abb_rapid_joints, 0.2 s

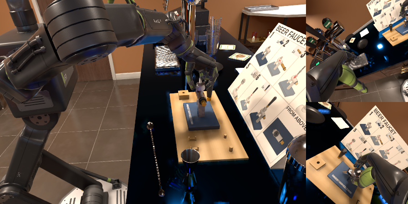R joints 124 38 -121 104 80 -56 64, 544 -155 1078, 0 -1 -100, 100 9 -1, 31, tips 15 24 124, 24 70 125, 6 70 125, -10 40 63, -22 40 57. L joints 117 67 -58 127 101 -110 61, 321 261 1250, 0 0 -100, -100 0 0, 96, tips 15 12 123, 21 -106 124, 4 -106 125, -13 -107 122, -28 -104 102. Torso joints 440. Base. Camera 329 -750 1406, 8 85 -53, 99 -14 -8
T_ROB_R: MoveAbsJ [124.2,38.2,-121.4,103.6,80.1,-56.3,64.1], vmax, fine, tool0;
T_ROB_R: g_MoveTo 31.3;
T_ROB_R: Set_thumb [14.6,23.5,124.1];
T_ROB_R: Set_index [23.9,69.8,125.3];
T_ROB_R: Set_middle [6.2,69.9,124.8];
T_ROB_R: Set_ring [-9.8,40.3,63.3];
T_ROB_R: Set_little [-21.7,39.7,56.8];
T_ROB_L: MoveAbsJ [117.4,67.3,-58.5,127.1,101.2,-110.1,60.9], vmax, fine, tool0;
T_ROB_L: g_MoveTo 96.0;
T_ROB_L: Set_thumb [15.0,12.0,123.1];
T_ROB_L: Set_index [21.1,-105.7,124.2];
T_ROB_L: Set_middle [4.0,-106.2,125.3];
T_ROB_L: Set_ring [-12.6,-106.9,121.5];
T_ROB_L: Set_little [-28.2,-104.4,102.2];
Set_torso [440.4];
Set_base [0.0,0.0,0.0];

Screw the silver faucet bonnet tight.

T_ROB_R: MoveAbsJ [120.0,43.6,-117.2,100.4,90.2,-48.7,33.6], vmax, fine, tool0;
T_ROB_R: Set_thumb [14.7,23.3,124.1];
T_ROB_R: Set_index [23.9,69.1,125.3];
T_ROB_R: Set_middle [6.1,69.6,124.8];
T_ROB_R: Set_ring [-9.9,40.3,64.6];
T_ROB_R: Set_little [-21.8,39.7,58.6];
Set_base [-0.2,0.0,0.0];
